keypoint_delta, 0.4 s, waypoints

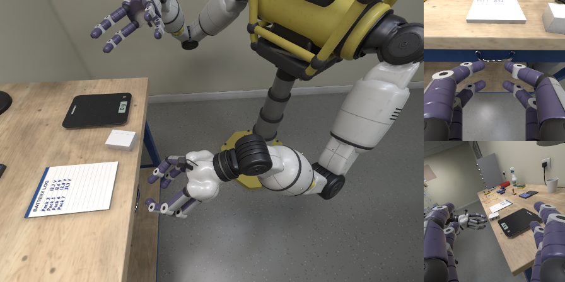R -294 332 718, -15 9 -98, -93 33 17, 202, tips 29 -117 235, 29 116 235, -29 116 235, -29 -116 235. L -155 617 245, -82 57 -8, -10 0 99, 49, tips 29 38 234, 29 -37 234, -29 -37 234, -29 37 234. Camera 692, 2 80 60, 100 -3 0

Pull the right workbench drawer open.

R500500500500499501500499500 L496502503498500502501499493t500500500i500499500m500499500r500501500
